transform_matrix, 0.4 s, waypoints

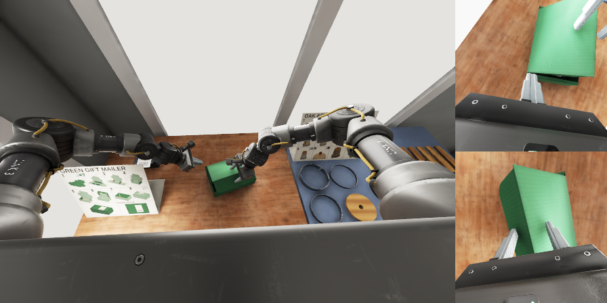R 436 -53 150, 5 37 -93, 95 28 16, 59. L 506 121 157, 21 -54 -81, -96 -28 -6, 0. Base. Camera 121 -3 849, 54 -3 -84, -5 -100 0
right matrix: -0.318 0.947 0.045 0.436 0.887 0.281 0.366 -0.053 0.334 0.157 -0.930 0.150; gripper: 0.059
left matrix: 0.195 -0.957 0.214 0.506 -0.793 -0.282 -0.540 0.121 0.577 -0.064 -0.814 0.157; gripper: 0.000
base: 0.000 0.000 0.000

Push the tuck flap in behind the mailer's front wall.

right matrix: -0.319 0.946 0.049 0.436 0.887 0.281 0.366 -0.053 0.333 0.160 -0.929 0.150
left matrix: 0.333 -0.943 0.022 0.564 -0.795 -0.293 -0.531 0.058 0.507 0.159 -0.847 0.106; gripper: 0.001
